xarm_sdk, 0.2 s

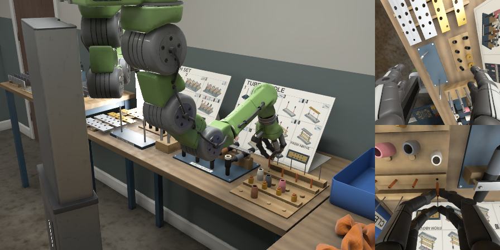R 611 -30 937, 33 10 -94, -29 96 0, 2, tips 18 -8 147, 18 10 147, -18 7 146, -18 -7 146. L 301 588 1068, 0 0 -100, 100 -9 0, 126, tips 18 74 147, 18 -74 147, -18 -74 147, -18 74 147. Base. Camera -263 -995 1529, 44 82 -35, 88 -48 0
right.set_servo_cartesian([610.5, -30.0, 937.3, -180.0, 20.1, -163.3])
right.set_gripper_position(15)
right.move_thumb(18.2, -8.2, 146.9)
right.move_index(18.4, 10.1, 147.0)
right.move_middle(-18.4, 6.9, 145.8)
right.move_ring(-18.4, -6.8, 145.9)
left.set_servo_cartesian([301.5, 588.4, 1068.5, -179.9, -0.1, 84.9])
left.set_gripper_position(850)
left.move_thumb(18.4, 74.0, 146.6)
left.move_index(18.4, -74.1, 146.5)
left.move_middle(-18.4, -74.1, 146.5)
left.move_ring(-18.4, 74.1, 146.5)
base.move(0.0, 0.0, 0.0)

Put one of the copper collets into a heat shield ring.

right.set_servo_cartesian([608.9, -27.7, 965.8, -179.9, 20.0, -163.3])
right.set_gripper_position(0)
right.move_thumb(18.2, -4.7, 145.6)
right.move_index(18.4, 5.0, 145.6)
right.move_middle(-18.4, 5.2, 145.3)
right.move_ring(-18.4, -5.1, 145.3)
left.set_servo_cartesian([301.4, 588.5, 1068.5, -179.9, -0.1, 84.9])
base.move(0.1, 0.0, 0.0)
